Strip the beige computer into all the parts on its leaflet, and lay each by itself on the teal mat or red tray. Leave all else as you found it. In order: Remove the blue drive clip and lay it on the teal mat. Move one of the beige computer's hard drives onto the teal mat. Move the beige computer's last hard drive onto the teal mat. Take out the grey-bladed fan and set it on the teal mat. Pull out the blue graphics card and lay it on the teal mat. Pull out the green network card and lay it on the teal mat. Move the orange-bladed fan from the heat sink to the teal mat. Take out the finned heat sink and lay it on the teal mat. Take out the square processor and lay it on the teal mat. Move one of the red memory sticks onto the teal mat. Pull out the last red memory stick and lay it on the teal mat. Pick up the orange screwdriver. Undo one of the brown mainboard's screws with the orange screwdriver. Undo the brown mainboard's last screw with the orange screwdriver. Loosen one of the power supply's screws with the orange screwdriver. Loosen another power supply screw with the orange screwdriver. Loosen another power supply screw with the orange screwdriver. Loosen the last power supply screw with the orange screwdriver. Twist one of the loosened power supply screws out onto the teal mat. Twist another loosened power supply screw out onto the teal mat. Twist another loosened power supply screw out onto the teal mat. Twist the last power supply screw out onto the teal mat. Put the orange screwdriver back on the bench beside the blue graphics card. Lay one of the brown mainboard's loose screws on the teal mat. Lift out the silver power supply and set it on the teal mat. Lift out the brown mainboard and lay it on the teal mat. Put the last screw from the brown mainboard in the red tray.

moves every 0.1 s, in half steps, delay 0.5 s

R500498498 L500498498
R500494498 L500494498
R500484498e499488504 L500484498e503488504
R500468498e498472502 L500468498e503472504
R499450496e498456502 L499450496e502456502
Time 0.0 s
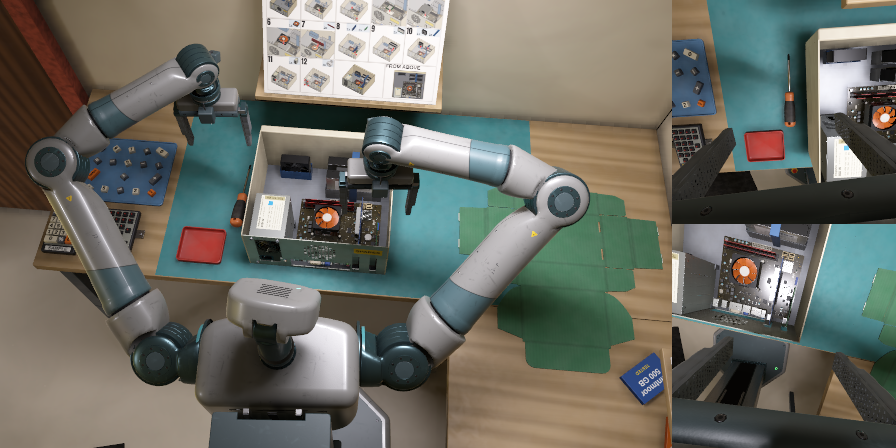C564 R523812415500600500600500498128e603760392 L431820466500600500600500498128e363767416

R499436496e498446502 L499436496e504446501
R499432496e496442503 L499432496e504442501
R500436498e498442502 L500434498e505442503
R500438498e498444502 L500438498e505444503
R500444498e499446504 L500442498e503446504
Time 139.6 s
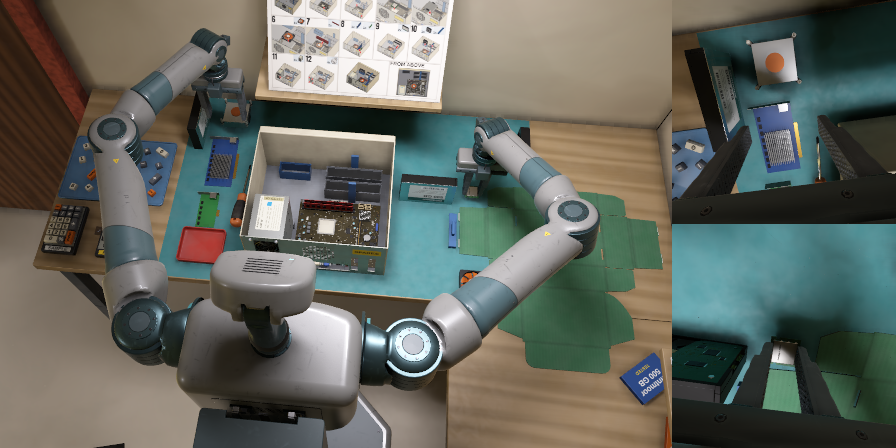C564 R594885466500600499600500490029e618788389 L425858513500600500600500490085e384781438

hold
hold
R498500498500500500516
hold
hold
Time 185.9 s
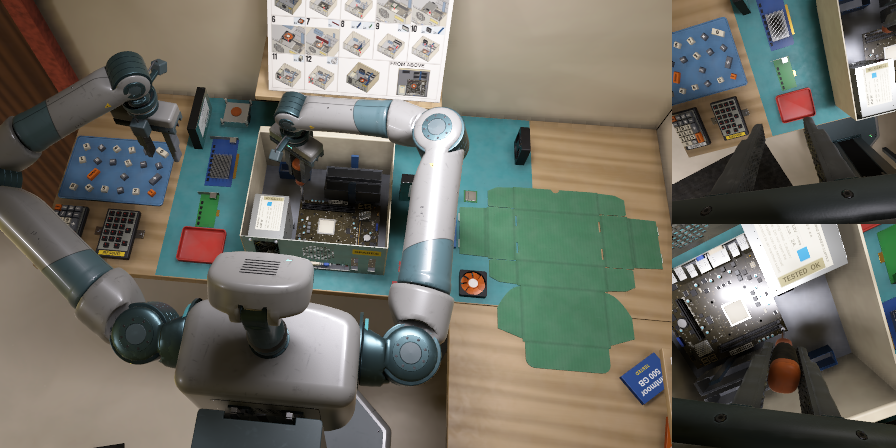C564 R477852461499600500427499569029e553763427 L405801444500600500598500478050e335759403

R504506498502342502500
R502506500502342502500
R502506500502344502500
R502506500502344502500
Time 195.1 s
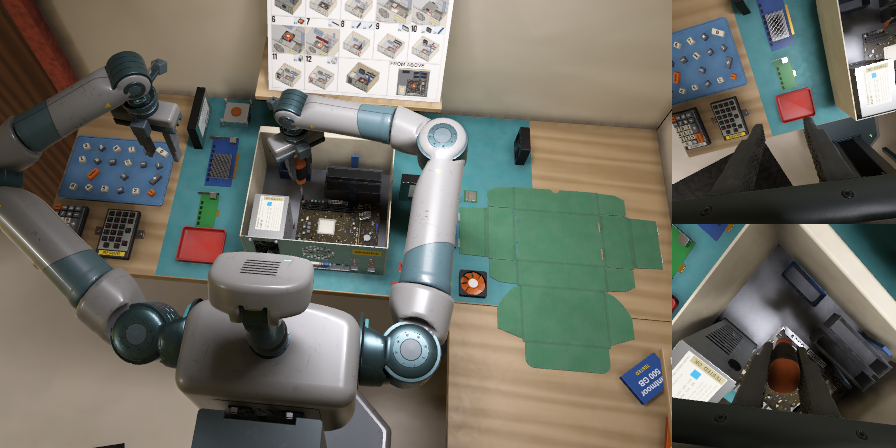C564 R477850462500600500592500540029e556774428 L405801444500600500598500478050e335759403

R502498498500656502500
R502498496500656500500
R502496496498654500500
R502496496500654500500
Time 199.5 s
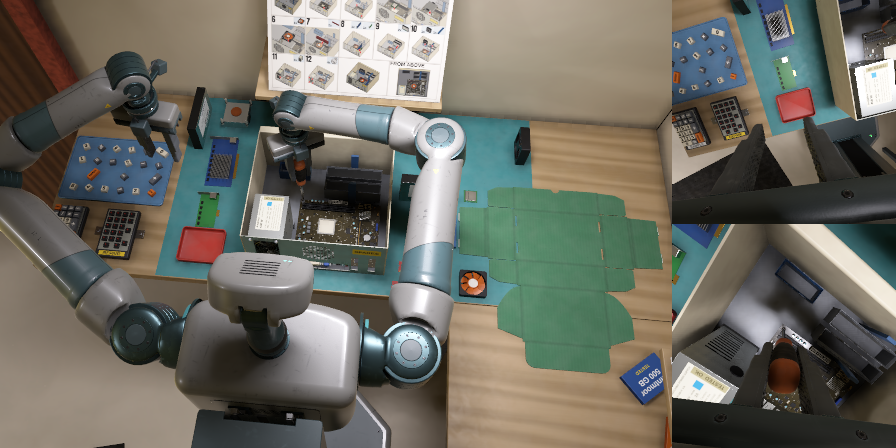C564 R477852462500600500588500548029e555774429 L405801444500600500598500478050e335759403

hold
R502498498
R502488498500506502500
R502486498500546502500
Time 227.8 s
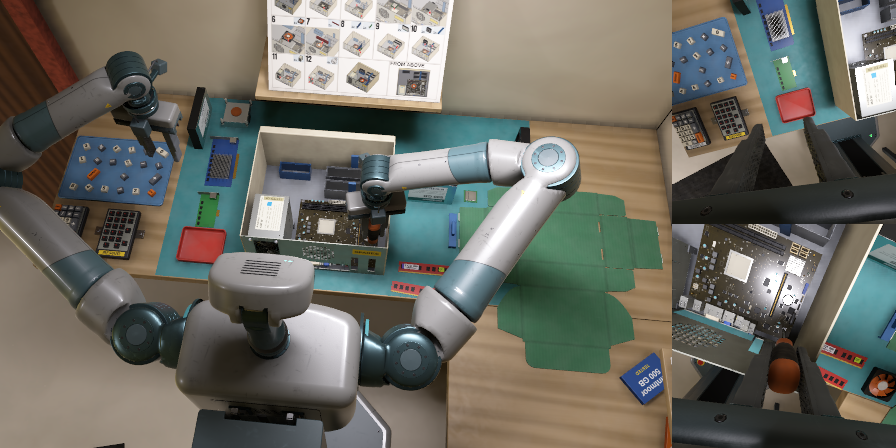C564 R523850419500600500600500502029e600753402 L405801444500600500598500478050e335759403

R502498498500654500500
R502498498502654500500e492486501
R502500496502654500500
R500498496502654500500e490484501
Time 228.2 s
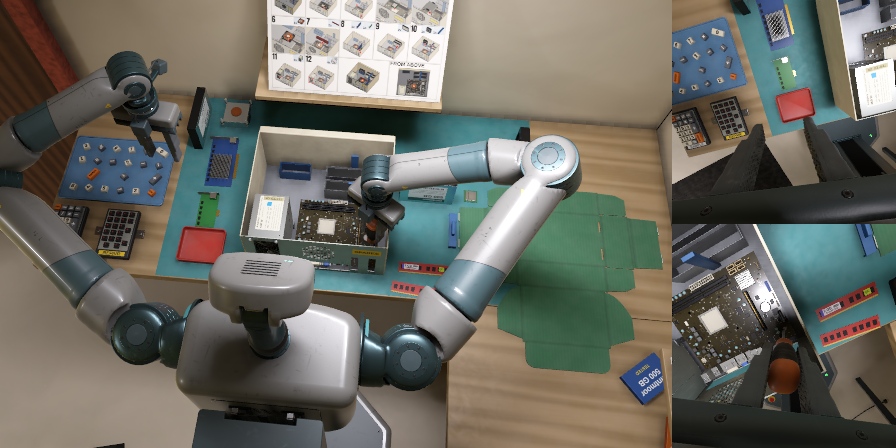C564 R523850419500600500568500427029e600751402 L405801444500600500598500478050e335759403

R500498496500654500500
R500498496500654500500e490482501
R502498498500654500500
R502498498500654500500e488484501
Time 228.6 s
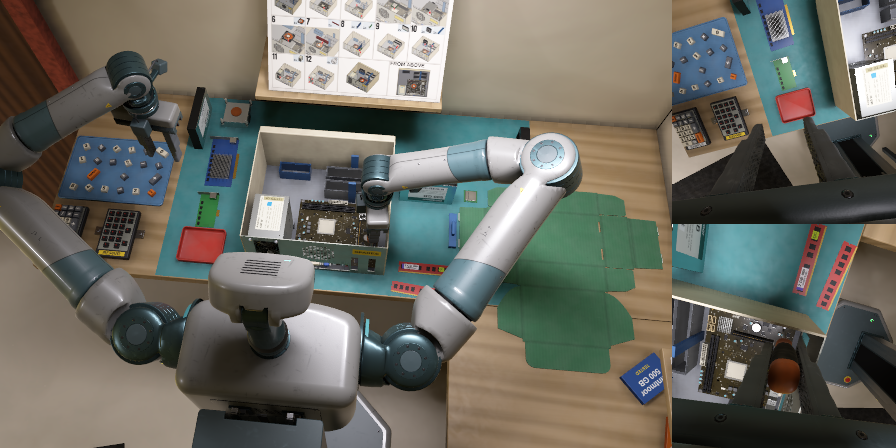C564 R523850419500600500491500400029e599749401 L405801444500600500598500478050e335759403

R502500496500654500500
R500502496500654500500e486486503
R500504498500648498500
R500510498500612498500
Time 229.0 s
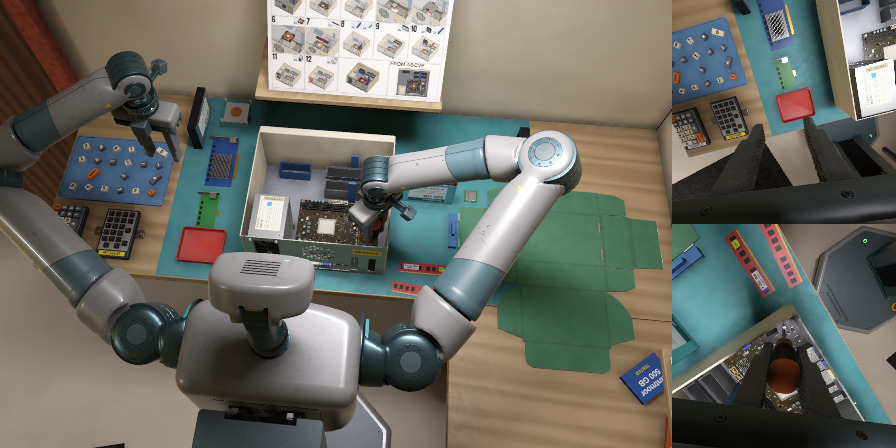C564 R523850418500600500420500440029e598746401 L405801444500600500598500478050e335759403

R500516498500566500500
R502514498
R502510498
hold
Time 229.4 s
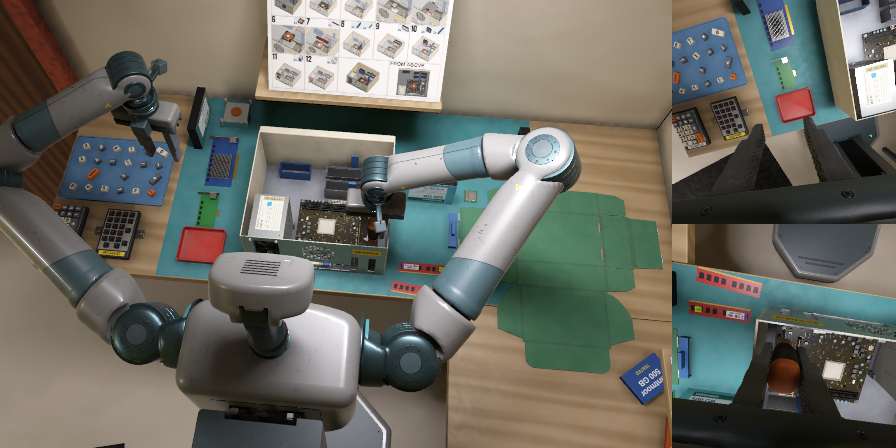C564 R523850418500600500402500520029e597744401 L405801444500600500598500478050e335759403

hold
hold
R502508498500452500500e525556506
R504506498500406500500e535570505
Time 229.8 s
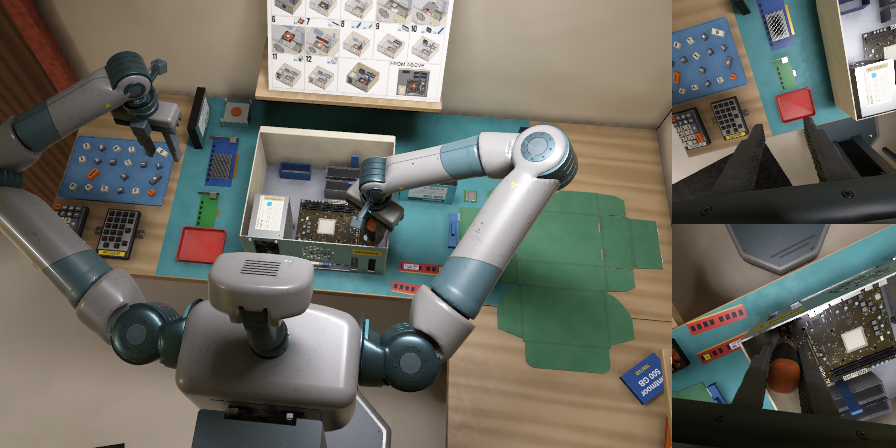C564 R523852418501600500422501563029e595744402 L405801444500600500598500478050e335759403

R504506500500368502500
R506506499500354502500
R504508500500348502500e512526501
R502508500502344502500e506516501
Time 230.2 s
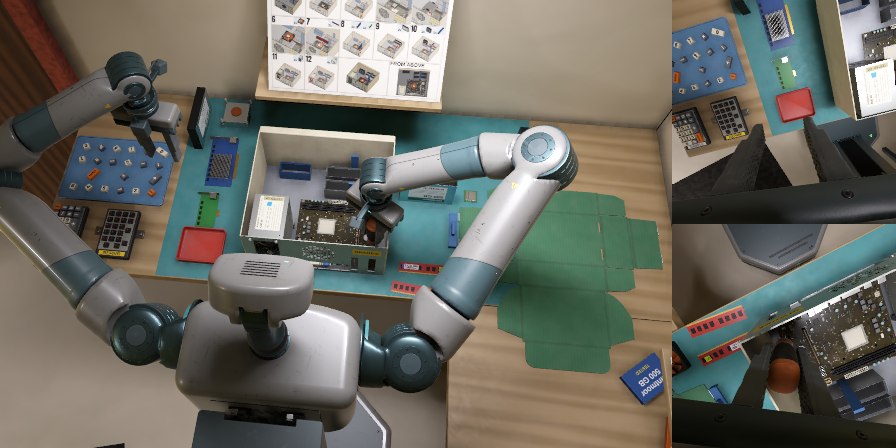C564 R523852418501600500423501564029e595744402 L405801444500600500598500478050e335759403

R502508500502344502500e508514499
R502508500502344502500e506516499
R502508500502344502500e508516499
R502508500502344502500e508514499
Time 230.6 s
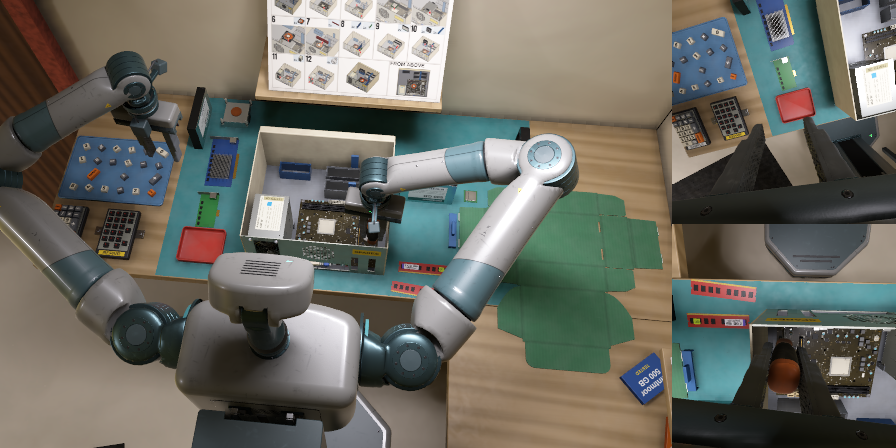C564 R523852418501600499401501513029e599752403 L405801444500600500598500478050e335759403

R500508500502344502500e506516501
R500508500502344502500e506516501
R500508500500342502500e506516501
R500508500500342502500e506516501
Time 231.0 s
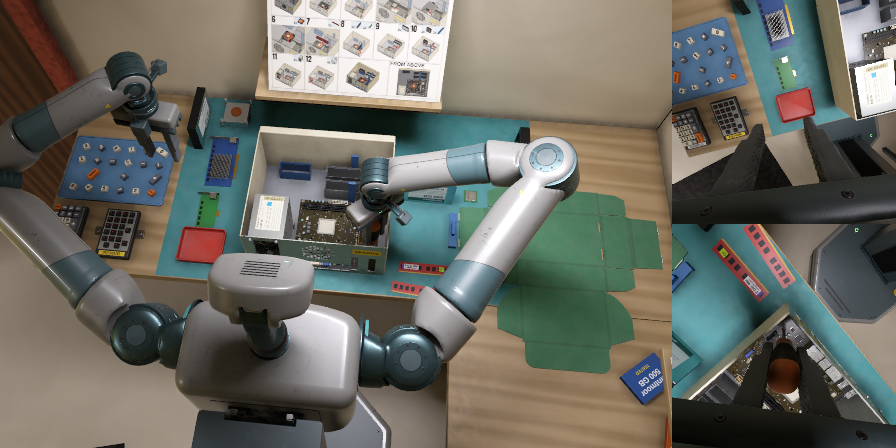C564 R523852418501600500424500435029e600753403 L405801444500600500598500478050e335759403

R500508500500344502500e504516502
R500508498500344504500e506514499
R500508498500344504500
R500508498500344504500
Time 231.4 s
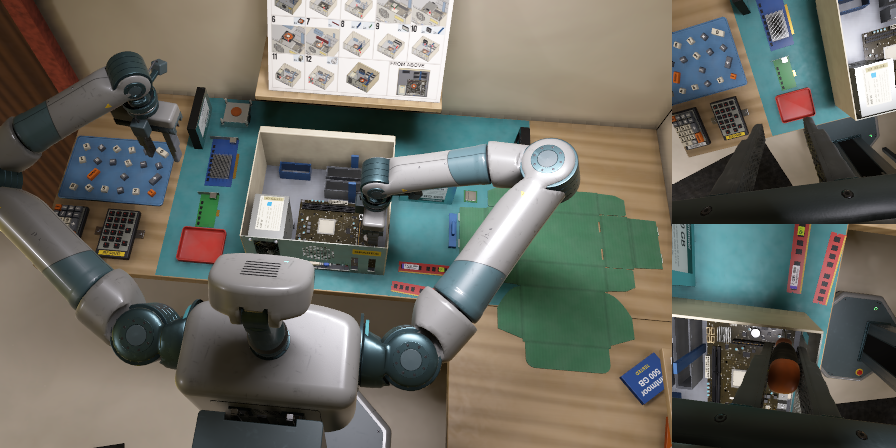C564 R523852418500600500497500400029e601755403 L405801444500600500598500478050e335759403

R500508496500344502500e502518504
R500508496500342502500e500516504
R500508496500342502500e498514504
R500508496500342502500e504514502
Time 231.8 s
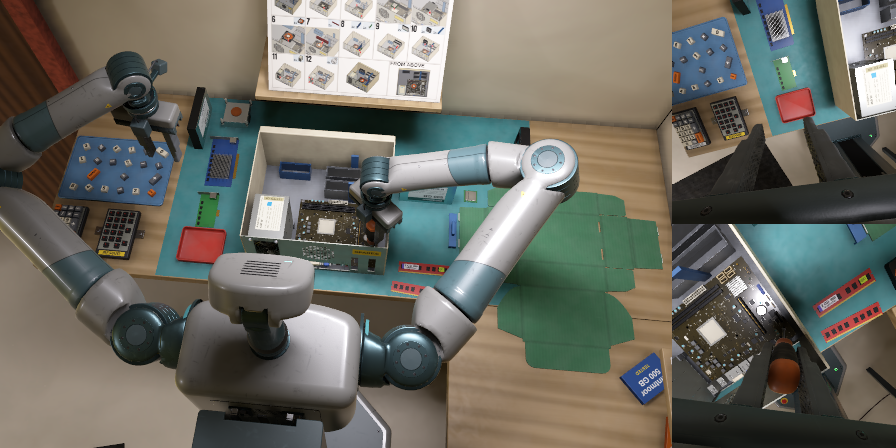C564 R523852419500600499573499431029e601756403 L405801444500600500598500478050e335759403

R500508496500348502500e504512502
R502508496500386502500
R502508496500432502500
hold
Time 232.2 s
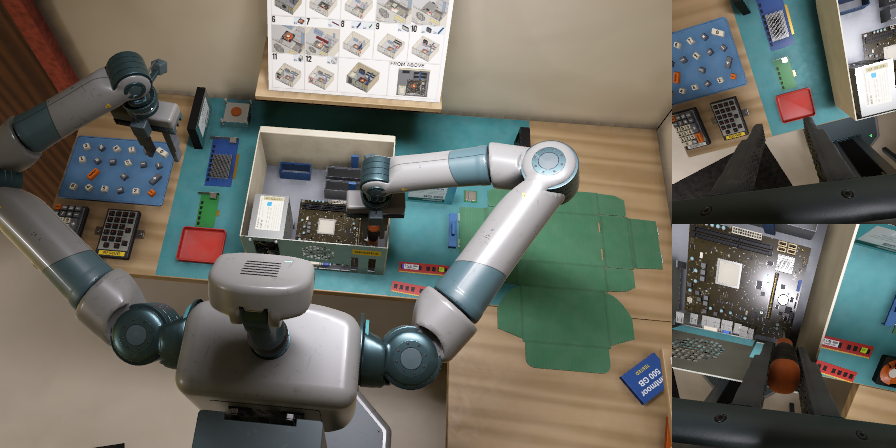C564 R523852419500600499600500508029e601757403 L405801444500600500598500478050e335759403

hold
hold
hold
R502496498
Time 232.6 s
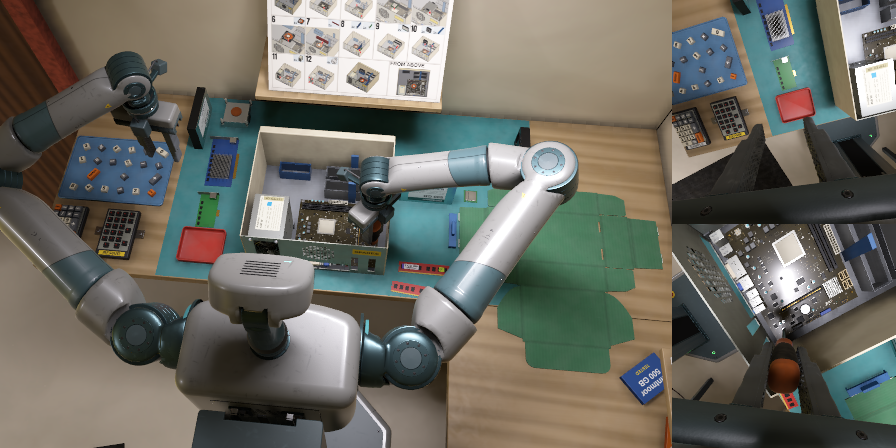C564 R523852419501600499564500577029e601758403 L405801444500600500598500478050e335759403

R502488498500506500500
R502486498500544500500
R500486498500590500500e498488498
R500492498500626500500e498488498
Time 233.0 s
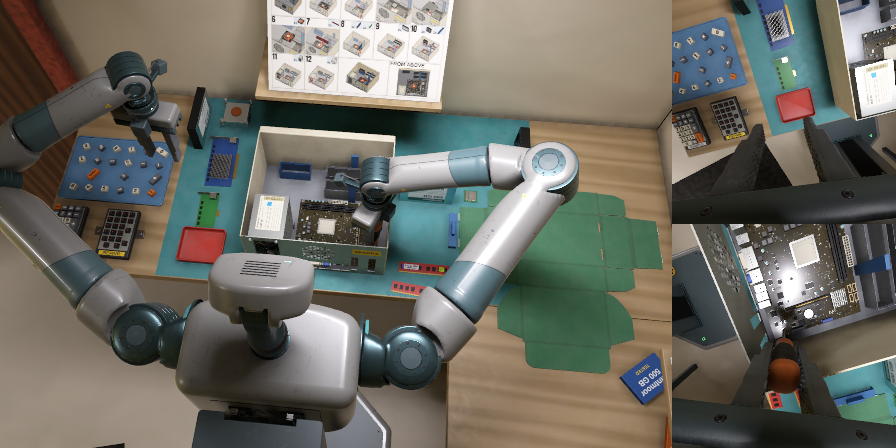C564 R523852419500600499554500584029e602758403 L405801444500600500598500478050e335759403

R500496498500644500500e498488498
R502498498500650500500
R502498498500652500500e500492498
R502498498500654500500
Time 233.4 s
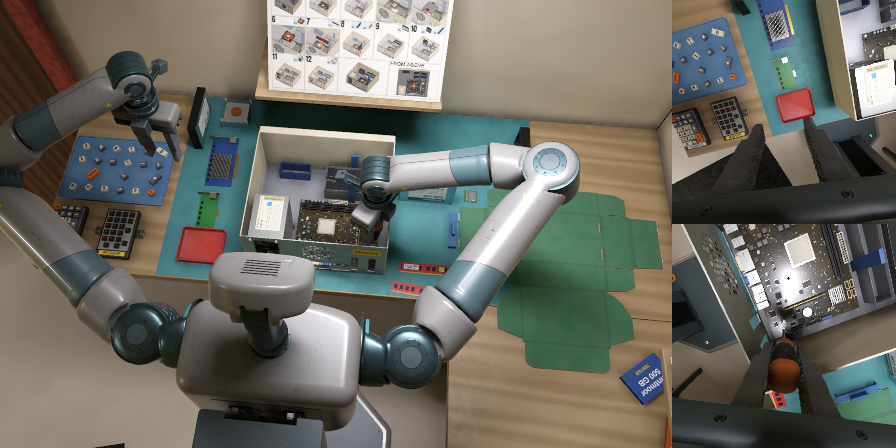C564 R523851419500600499563500578029e602758402 L405801444500600500598500478050e335759403

R502498498500654500500e500488498
R502498498500654500500
R502498498500654500500e496488498
R502498496500654500500
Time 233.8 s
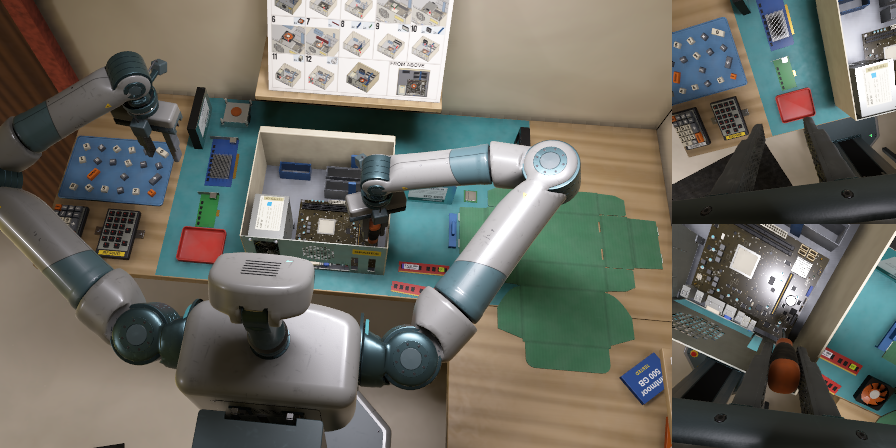C564 R523850419500600499599500512029e602756402 L405801444500600500598500478050e335759403

R502498496500654500500e498488498
R502498496500654500500
R502498498500654500500e494488501
R502498498500654500500
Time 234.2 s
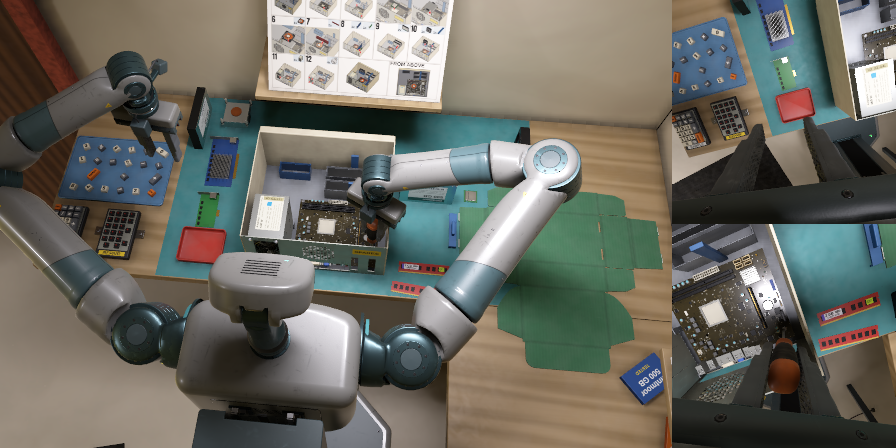C564 R523850419500600500575500434029e601754402 L405801444500600500598500478050e335759403

R500498498500654500500e494486501
R500500496500654500500
R500500496500654500500
R500498496500654498500e492484503
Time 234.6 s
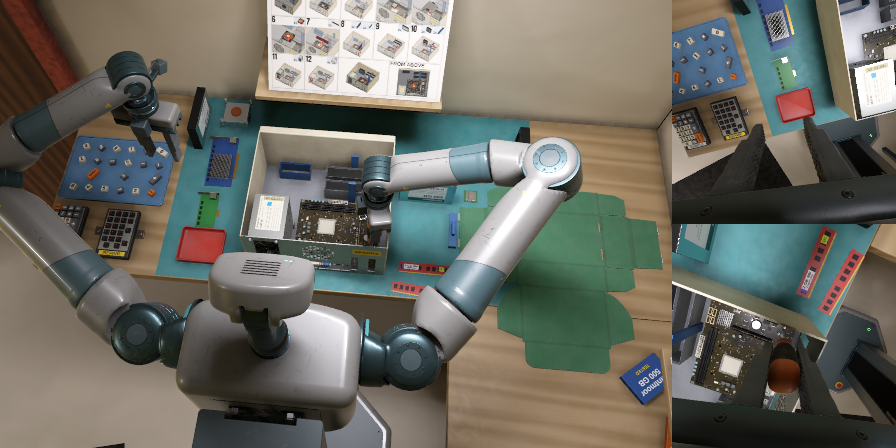C564 R523850419500600500501500400029e601752401 L405801444500600500598500478050e335759403

R502498498500654498500
R500498498500654498500
R500500498500654498500e488490505
R500504496502648500500
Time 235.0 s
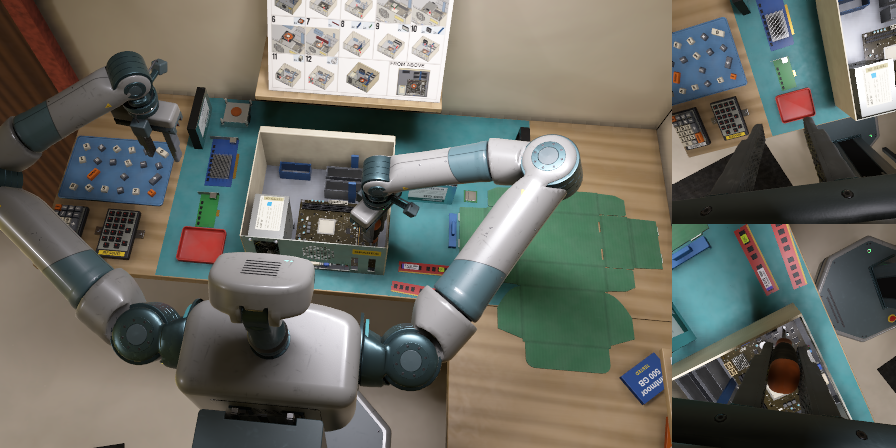C564 R523850419500600500427500432029e600750401 L405801444500600500598500478050e335759403

R500510498502612500500
R500516496500566500500e491506509
R502516498e491506509
R502510498500510500500
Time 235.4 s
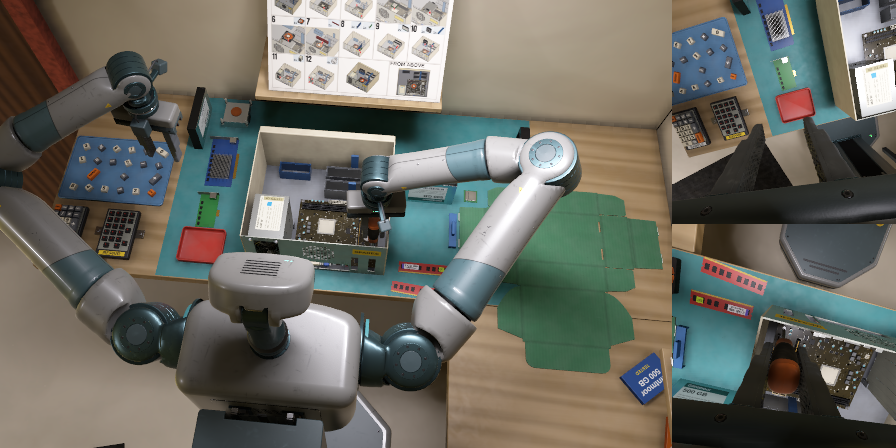C564 R523850418500600500400500509029e599748402 L405801444500600500598500478050e335759403

hold
hold
hold
R504508498500454500500e515542505
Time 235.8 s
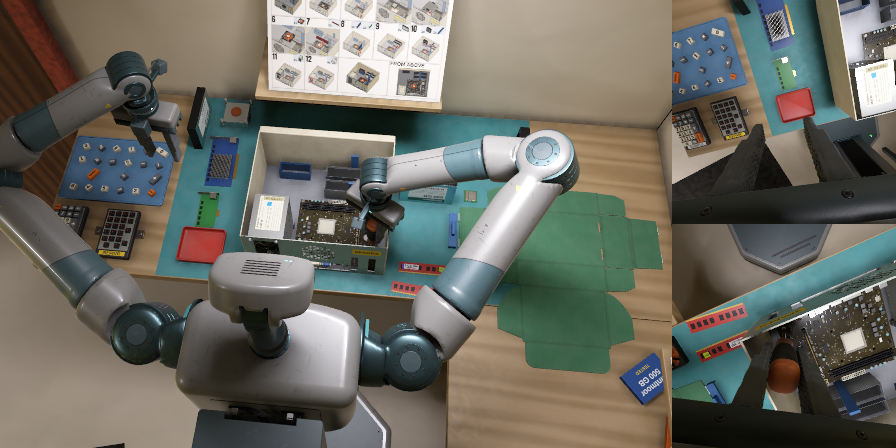C564 R523852418501600500422501562029e598748402 L405801444500600500598500478050e335759403

R504508498500406500500e518546504
R504508498500368500500e520540502
R504508500500352502500e512528501
R504508500500346502500e506522501
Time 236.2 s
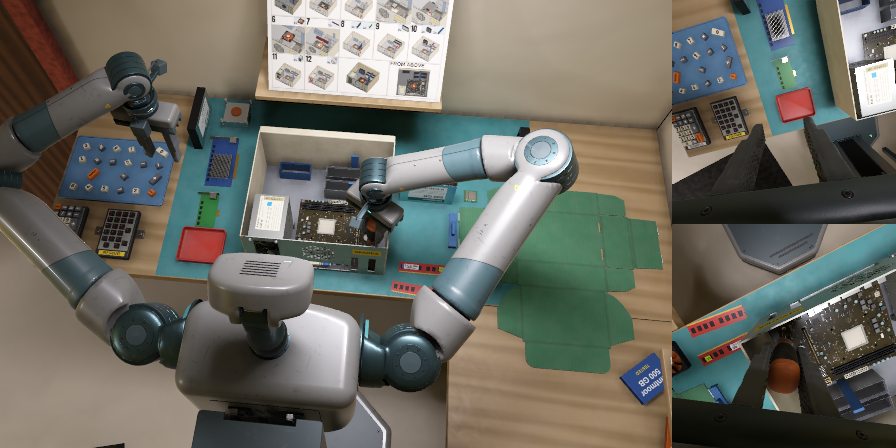C564 R523852418501600500423501564029e597747403 L405801444500600500598500478050e335759403

R504508500502344502500e508520499
R504508500502344502500e506518499
R504508500502344502500e506516499
R502508500502344502500e508516499
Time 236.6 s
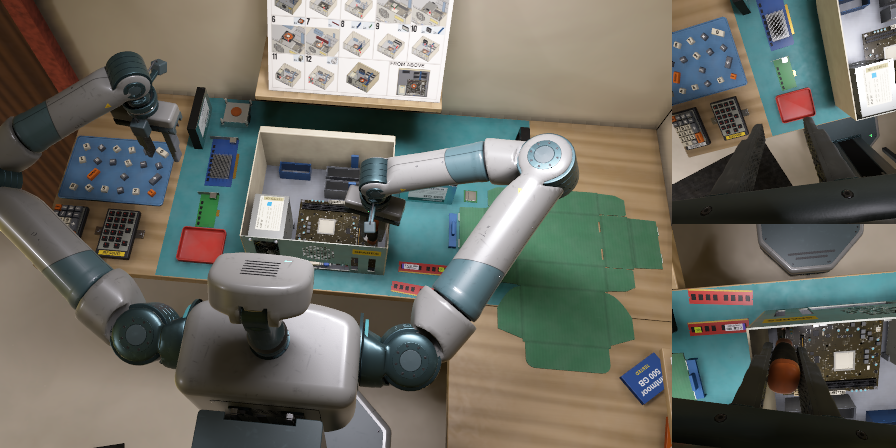C564 R523852418501600500403501523029e599751403 L405801444500600500598500478050e335759403

R502508500502344502500e508516499
R502508500502344502500e502518502
R500508500502344502500e504516502
R500508500500344502500e506514501
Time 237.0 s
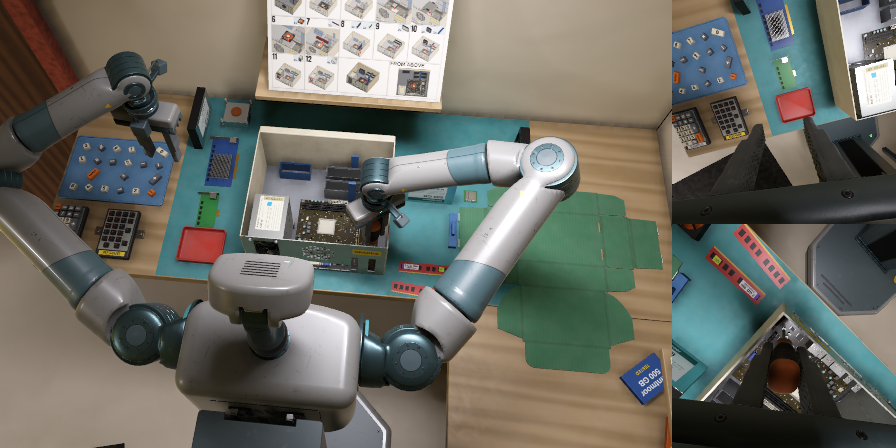C564 R523852418500600500418500443029e600753402 L405801444500600500598500478050e335759403

R500508500500344502500e504516502
R500508500500344502500e504516502
R500508500500344502500e502518504
R500508498500342502500e502516504
